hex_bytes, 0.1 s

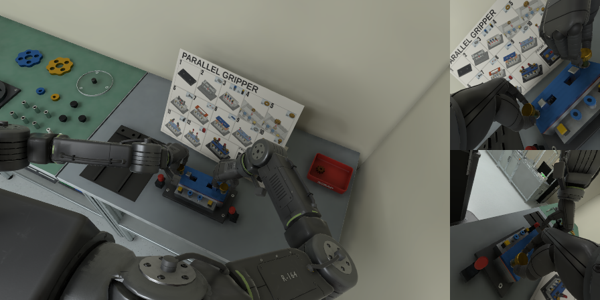R 41 777 376, 1 100 0, -99 0 12, 12, tips 13 22 105, 13 57 105, 6 36 62, -8 34 55, -18 33 50. L -89 776 436, 1 100 0, -52 0 -86, 13, tips 12 -21 105, 13 -56 105, 5 -37 62, -8 -34 56, -18 -33 50. Base. Camera 876, 5 84 54, 100 -6 0

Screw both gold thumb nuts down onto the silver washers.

800800800805802AB4FFF7FE80C7FA8008008008008017F48008007F380080080080780A8087FD803AB2FFF8027D57EE80882B7EB800800800800800800800800800800800800
